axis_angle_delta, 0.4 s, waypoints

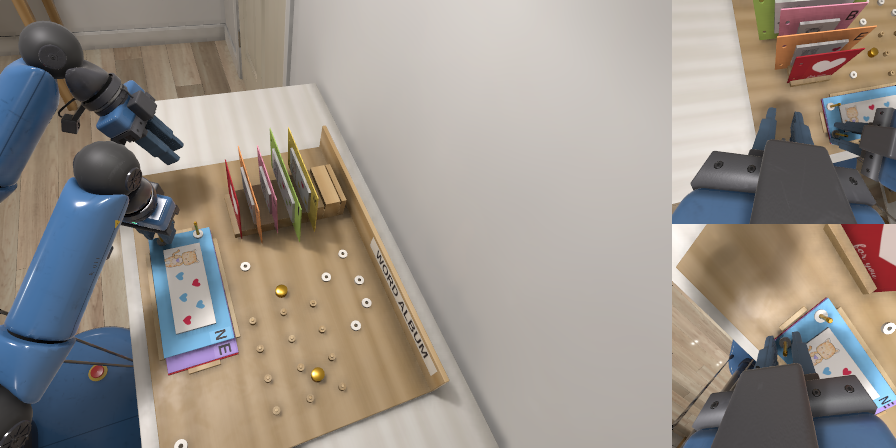R 365 162 48, 10 18 -98, 87 -50 0, 24. L 415 282 124, 54 -20 -82, -34 -94 0, 24. Base. Camera 444 -284 692, 30 49 -82, 93 -34 14

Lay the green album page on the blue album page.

right position: 2.5 -3.3 5.1; rotation: 0.88 -0.25 0.40 11.4
left position: 0.0 0.0 0.0
base: 0.0 0.0 0.0
